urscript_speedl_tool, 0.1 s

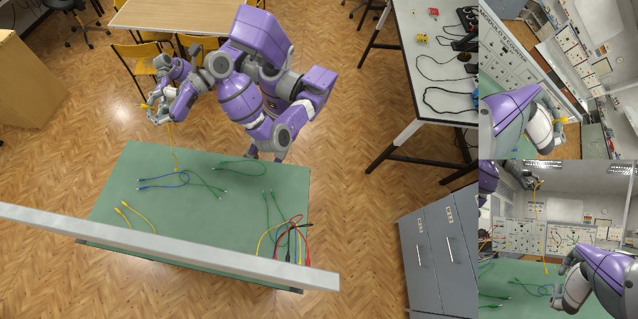R -345 786 736, 38 75 -54, -36 -42 -83, 10, tips 18 30 106, 18 65 108, 6 44 74, -10 40 66. L -262 439 406, -99 11 1, -3 -40 91, 0, tips 17 -35 107, 18 -56 109, 7 -45 62, -10 -44 55. Base. Camera 1018, -4 87 49, 100 4 0

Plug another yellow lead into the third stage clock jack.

speedl(in_tool([0.000, 0.000, 0.000, 0.00, 0.00, 0.00]), a=5) # right
rq_move(230) # right
set_thumb([0.000, 0.000, 0.000]) # right
set_index([0.000, 0.000, 0.000]) # right
set_middle([0.000, 0.000, 0.000]) # right
set_ring([0.000, 0.000, 0.000]) # right
speedl(in_tool([0.000, 0.000, 0.000, 0.00, 0.00, 0.00]), a=5) # left
rq_move(255) # left
set_thumb([0.000, 0.000, 0.000]) # left
set_index([0.000, 0.000, 0.000]) # left
set_middle([0.000, 0.000, 0.000]) # left
set_ring([0.000, 0.000, 0.000]) # left
set_base([0.000, 0.000, 0.00])
